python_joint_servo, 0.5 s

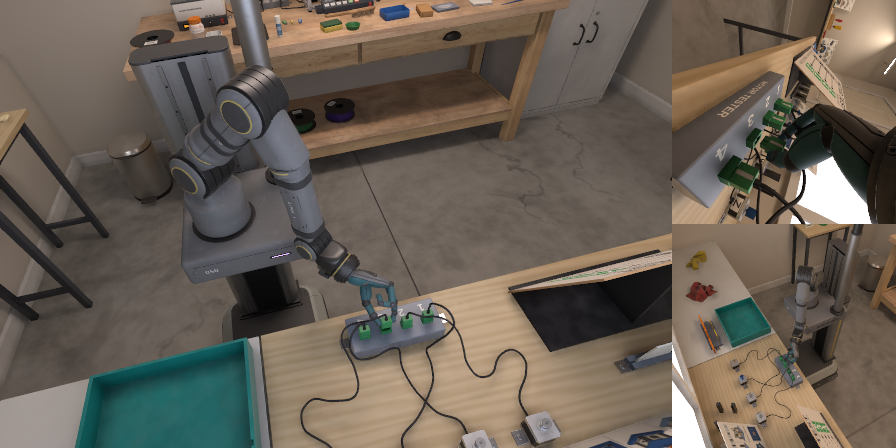R joints -46 38 2 137 7 -60 -69, 378 296 76, 84 1 -55, 1 100 3, 8, tips 15 25 104, 13 54 105, 5 38 53. Torso joints 587. Base. Camera 742 150 783, -67 12 -73, 24 97 -7
arm.servo_j([-0.800, 0.662, 0.040, 2.384, 0.115, -1.046, -1.211])
arm.gripper.move(0.008)
arm.move_thumb(0.015, 0.025, 0.104)
arm.move_index(0.013, 0.054, 0.105)
arm.move_middle(0.005, 0.038, 0.053)
torso.move(0.587)
base.move(0.000, 0.000, 0.000)

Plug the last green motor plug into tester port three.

arm.servo_j([-0.772, 0.720, 0.028, 2.385, 0.024, -1.145, -1.172])
arm.gripper.move(0.000)
arm.move_thumb(0.015, 0.036, 0.101)
arm.move_index(0.015, 0.043, 0.102)
arm.move_middle(0.005, 0.037, 0.053)
